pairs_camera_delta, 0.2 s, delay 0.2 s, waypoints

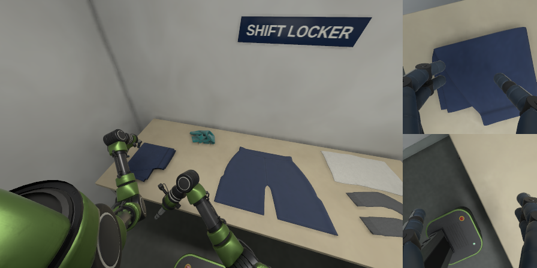R -163 345 665, -31 54 78, 59 -54 61, 126, tips 0 -75 146, 12 74 147, -12 74 147. L -449 109 879, -29 57 77, 56 -55 61, 69, tips 0 44 145, 12 -43 147, -12 -42 146. Base. Head 15 42. Camera 1636, 0 -74 -67

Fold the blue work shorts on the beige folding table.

R: position x=+1 y=-27 z=-24 rotation rx=+0.0 ry=-0.2 rz=+0.6 thumb thumb_x=+0 thumb_y=+0 thumb_z=+0 index index_x=+0 index_y=+0 index_z=+0 middle middle_x=+0 middle_y=+0 middle_z=+0 | L: position x=+0 y=-27 z=-24 thumb thumb_x=+0 thumb_y=+0 thumb_z=+0 index index_x=+0 index_y=+0 index_z=+0 middle middle_x=+0 middle_y=+0 middle_z=+0 | base forward=+0 left=+0 turn_left=+0.0 | head pan=+0.8 tilt=-0.8
